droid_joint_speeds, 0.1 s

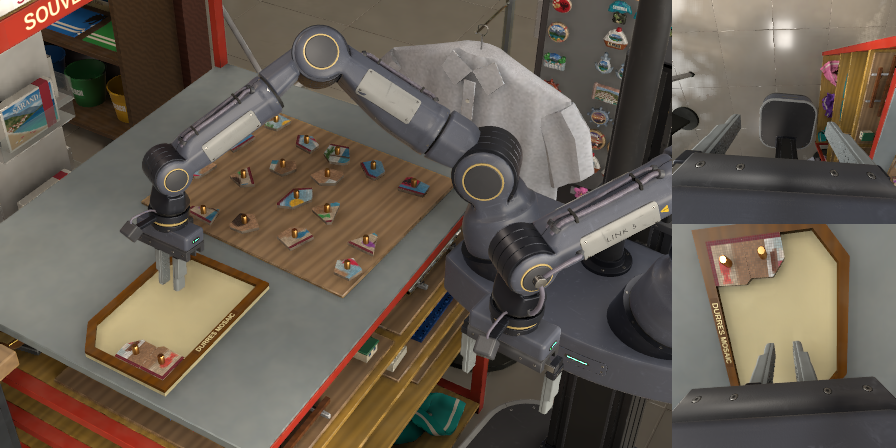R joints 64 43 39 70 -42 61 -28, 460 -584 76, 13 1 -99, 10 -100 0, 23. L joints -30 28 -4 93 -17 70 34, 441 65 236, 0 0 -100, 0 -100 0, 110. Torso joints 528. Base. Camera 1308 476 1281, -60 -49 -63, -62 78 -1

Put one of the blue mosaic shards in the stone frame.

[0.63, -0.38, 0.05, 0.59, 0.21, -0.38, 0.07, 0.80, 0.00, 0.01, 0.00, 0.01, 0.00, -0.02, 0.00, 0.00, 0.005, 0.000, 0.000, 0.00]
